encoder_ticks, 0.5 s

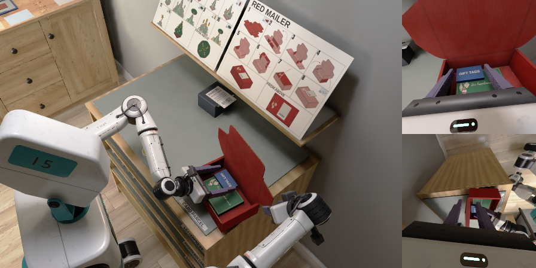R joints 113 27 -108 41 -42 91 -69, 615 -193 182, 4 50 -87, -100 10 1, 42. L joints 97 16 -108 114 -151 91 110, 567 32 59, 89 5 -45, 5 -100 0, 93. Torso joints 210. Base. Camera 188 -565 1190, 27 57 -78, 90 -44 -1
3339,2356,815,2513,1567,3087,1265,42,3155,2224,817,3340,325,3079,3302,93,210,0,0,2048

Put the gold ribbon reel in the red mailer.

3340,2356,815,2513,1567,3087,1266,42,3266,2392,904,3500,487,3008,3142,93,209,0,0,2048
